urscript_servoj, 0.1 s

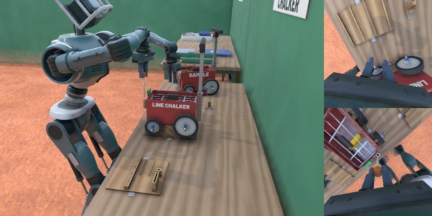R joints 106 9 -85 104 -74 92 122, 336 48 1074, 1 2 -100, -43 -90 -2, 20. L joints 111 70 -116 111 -90 82 101, 420 352 960, 4 7 -100, 87 -50 1, 26. Torso joints 399. Base. Camera 786 -1250 1459, -24 89 -38, 97 26 0
servoj([1.8444, 0.1491, -1.4839, 1.8072, -1.2848, 1.6127, 2.1207]) # right
rq_move(208) # right
servoj([1.9312, 1.2146, -2.0194, 1.9438, -1.5742, 1.4337, 1.7551]) # left
rq_move(195) # left
set_torso([0.399])
set_base([0.000, 0.000, 0.0000])

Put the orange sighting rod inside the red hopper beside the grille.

servoj([1.8406, 0.1506, -1.4888, 1.8019, -1.2878, 1.6140, 2.1125]) # right
rq_move(254) # right
set_base([0.000, 0.000, -0.0002])
